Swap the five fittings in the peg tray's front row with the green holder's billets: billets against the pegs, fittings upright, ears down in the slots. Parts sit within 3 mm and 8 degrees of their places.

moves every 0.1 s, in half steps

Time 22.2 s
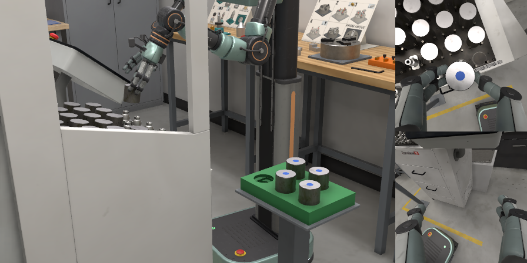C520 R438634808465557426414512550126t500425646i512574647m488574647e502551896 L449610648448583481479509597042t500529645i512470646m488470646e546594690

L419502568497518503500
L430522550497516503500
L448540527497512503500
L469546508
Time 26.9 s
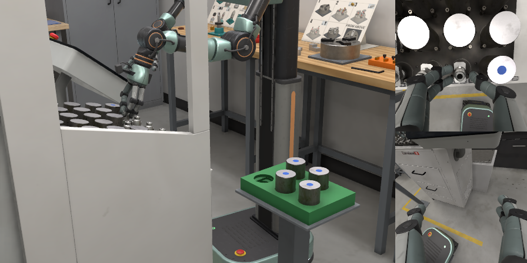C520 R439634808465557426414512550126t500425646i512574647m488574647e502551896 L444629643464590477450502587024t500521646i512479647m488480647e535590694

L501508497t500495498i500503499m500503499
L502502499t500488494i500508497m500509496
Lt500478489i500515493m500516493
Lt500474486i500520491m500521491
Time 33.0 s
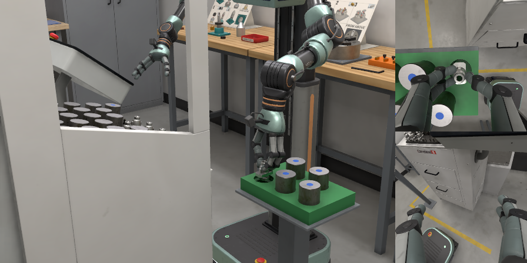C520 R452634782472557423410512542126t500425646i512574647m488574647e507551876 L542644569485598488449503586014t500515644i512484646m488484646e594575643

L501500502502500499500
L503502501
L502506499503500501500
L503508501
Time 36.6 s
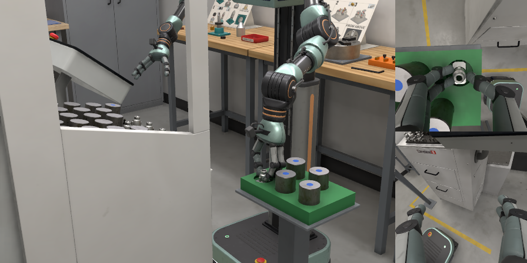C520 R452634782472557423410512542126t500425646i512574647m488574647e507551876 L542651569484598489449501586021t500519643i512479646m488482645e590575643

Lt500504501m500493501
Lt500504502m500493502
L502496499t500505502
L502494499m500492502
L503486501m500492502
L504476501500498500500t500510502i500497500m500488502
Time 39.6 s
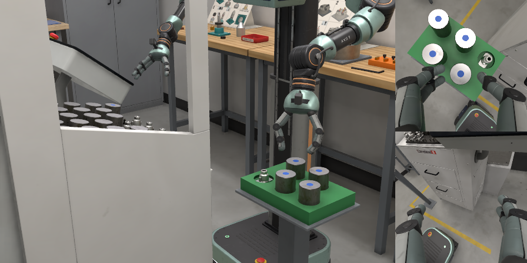C520 R452634782472557423410512542126t500425646i512574647m488574647e507551876 L564633572485591462407500537058t500538646i512463646m488463647e631557643

L500528500
L500542500
L501544502t500496500i500504500m500504500
L501536502t500488500i500512500m500512500
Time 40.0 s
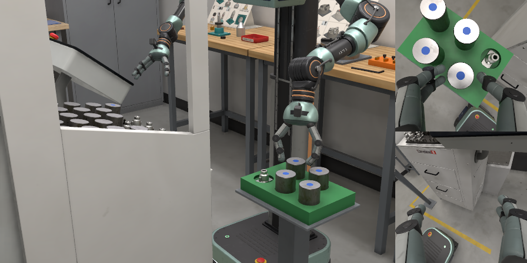C520 R452634782472557423410512542126t500425646i512574647m488574647e507551876 L563642572485592462407500537054t500536646i512465646m488465647e628566647

L501522502500500500500t500497500i500502500m500502500
Lt500487497i500510498m500510498
Lt500476492i500518495m500518495
Lt500469488i500525493m500525493
hold
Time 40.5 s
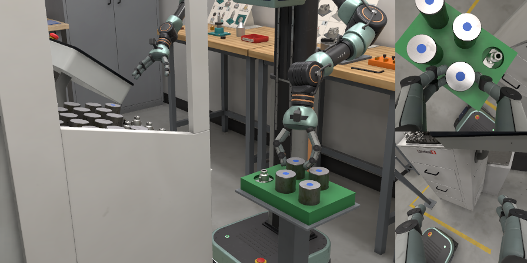C520 R452634782472557423410512542126t500425646i512574647m488574647e507551876 L563644572485592463407500537042t500530645i512470646m488470646e626568648

Lt500469487i500526492m500525492
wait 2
L503494501
L503484501
L501470502
L499448503
L501434504
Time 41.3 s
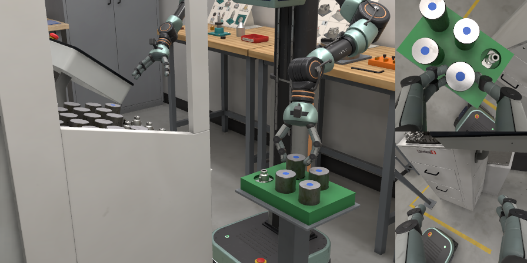C520 R452634781472557423410512542126t500425646i512574647m488574647e507551876 L563640572485592463407500537042t500530645i512470646m488470646e628564646

L501432504
L499446504
L499470504
hold
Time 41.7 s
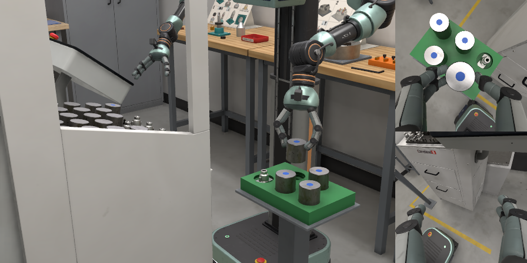C520 R452634782472557423410512542126t500425646i512574647m488574647e507551876 L563630572485592462407500537042t500530645i512470646m488470646e632554642

L501492504
hold
hold
hold
hold
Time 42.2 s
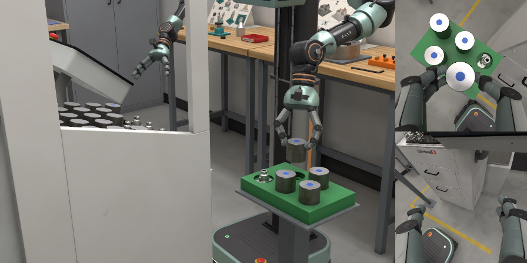C520 R452634782472557423410512542126t500425646i512574647m488574647e507551876 L563630572485592463407500537042t500530645i512470646m488470646e632554642

hold
L501490504
hold
hold
hold
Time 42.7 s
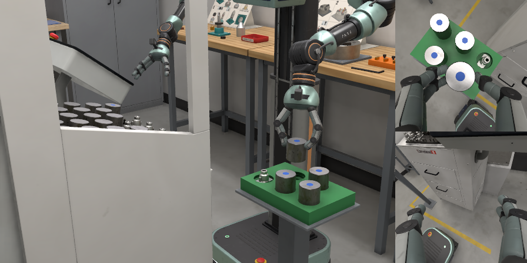C520 R452634782472557423410512542126t500425646i512574647m488574647e507551876 L563630572485592463407500537042t500530645i512470646m488470646e632553641

L485486513498508501500
L467480523496518501500
L446470536494524502500
L431464547494524502500
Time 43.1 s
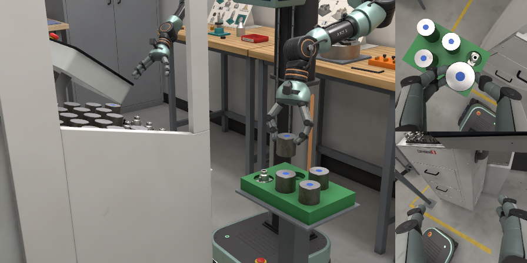C520 R452634781472557423410512542126t500425646i512574647m488574647e507551876 L555627577480591463412501548042t500530645i512470646m488470646e632554642

L415460556495524504500
L412460559497524503500
L408458561496524501500
L409460558494524502500
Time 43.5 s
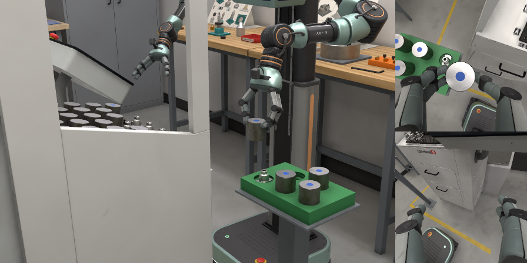C520 R452634782472557423410512542126t500425646i512574647m488574647e507551876 L536620589472589464422501563042t500530645i512470646m488470646e625565645

L405464559495524504500
L408468561495524504500
L406470561494524502500
L408474561494522502500
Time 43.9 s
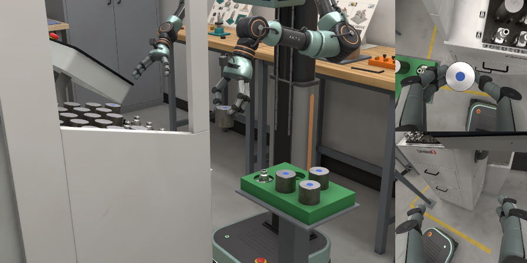C520 R452634782472557423410512542126t500425646i512574647m488574647e507551876 L516615601465587466434503575042t500530645i512470646m488470646e609582653

L406476561497524503500
L404480562497524503500
L406484561494524502500
L405486564494524502500
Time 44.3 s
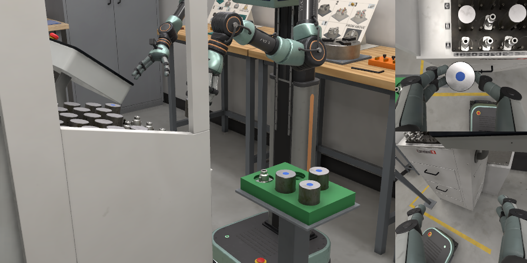C520 R452634782472557423410512542126t500425646i512574647m488574647e507551876 L496612613459586470448504585042t500530645i512470646m488470646e587592665

L406486561494524502500
L404486562495524504500
L408488561495522504500
L408488561497524503500
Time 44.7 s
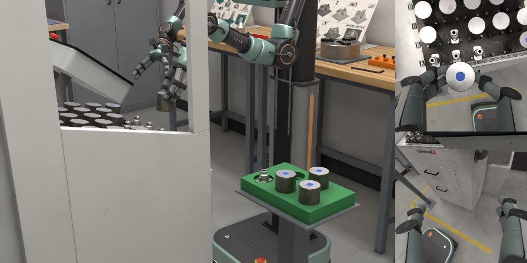C520 R452634782472557423410512542126t500425646i512574647m488574647e507551876 L475611626453584475463507593042t500530645i512470646m488470646e566594678

L409488558497524503500
L405488559495524504500
L407492557495524504500
L408500554495524504500
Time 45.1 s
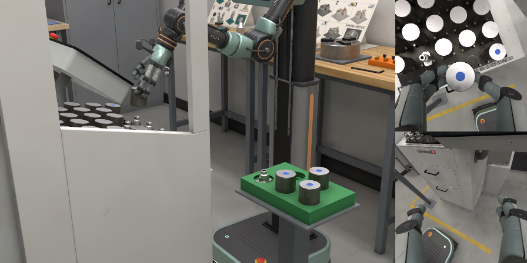C520 R452634782472557423410512542126t500425646i512574647m488574647e507551876 L454611638448583482480509598042t500530645i512470646m488470646e551589688

L424520539496520501500
L444540522497514503500
L469548501499508503500
L487544493
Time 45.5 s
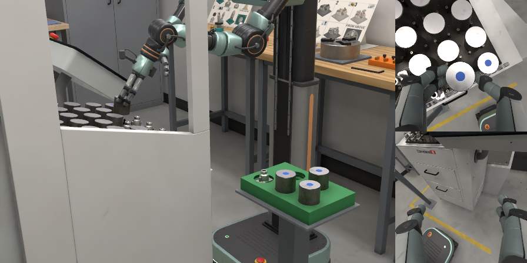C520 R452635782472557423410512542126t500425646i512574647m488574647e507551876 L443620642446583485490511599042t500530645i512470646m488470646e544585689

L496536489
L500530494
L508520499
L514516504
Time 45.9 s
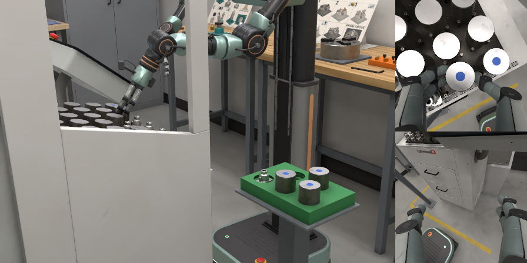C520 R452635782472557423410512542126t500425646i512574647m488574647e507551876 L442627641446583485489511599042t500530645i512470646m488470646e544585688

L515510508
L509502508
L506500506
L506498506
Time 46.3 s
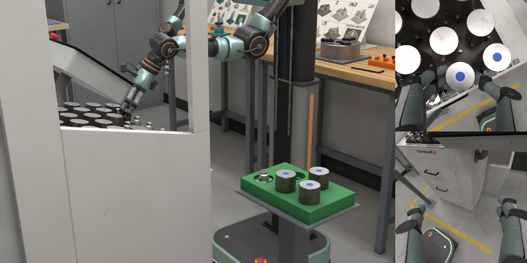C520 R452634782472557423410512542126t500425646i512574647m488574647e507551876 L443629642445582484489511599042t500529645i512470646m488470646e545586689

hold
L506496506
L504500507t500477492i500520494m500519495
L504498505t500492498i500507499m500507499
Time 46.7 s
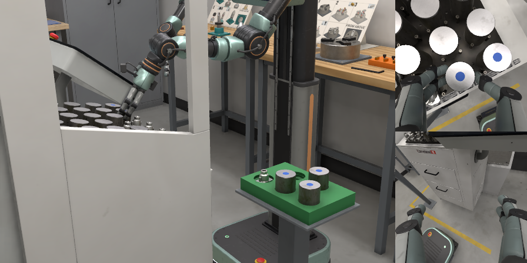C520 R452634782472557423410512542126t500425646i512574647m488574647e507551876 L443629642445582484489511599043t500530645i512470646m488470646e545586689

L503494503t500501500i500499500m500499500
Lt500502500i500498500m500498500
Lt500503500i500498500m500498500
Lt500503500i500497500m500498500
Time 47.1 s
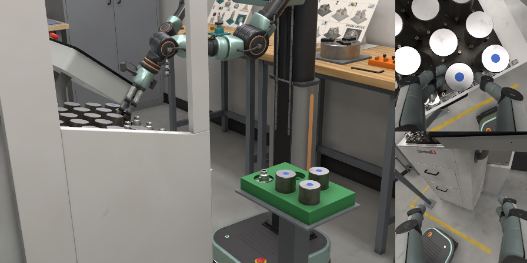C520 R452634782472557423410512542126t500425646i512574647m488574647e507551876 L443628642445582485489511599049t500532645i512466646m488466647e545586689

L504500501
L506490500
L509476501500498500500t500496501i500504500
L513460500503486497500i500510500
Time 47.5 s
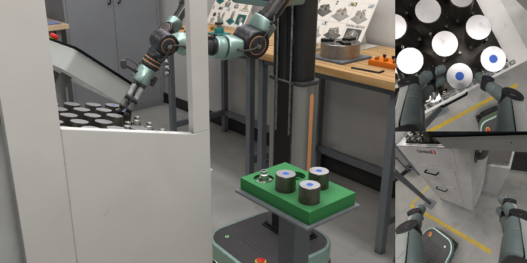C520 R452634782472557423410512542126t500425646i512574647m488574647e507551876 L443625643446582484488511599049t500532645i512467646m488465647e545586689

L518450496508474493500t500496500
L529452480510468491500t500495500i500505500
L541470464512468490500t500497499i500501500m500503500
L546486454512466490500t500487496i500508498m500511498
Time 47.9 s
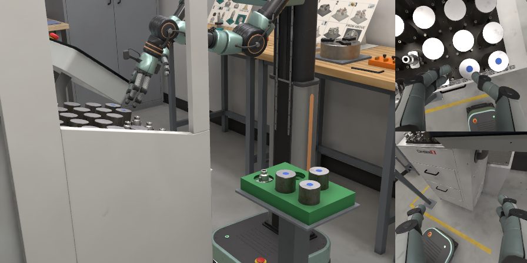C520 R452634782472557423410512542126t500425646i512574647m488574647e507551876 L450617638455587479466505594039t500527645i512474646m488466647e544585689

L544498453510468493500t500498500i500502500m500507500
L535504464508474493500
L524502476505482494500m500503501
L513500489503490497500t500493498i500505499m500505499
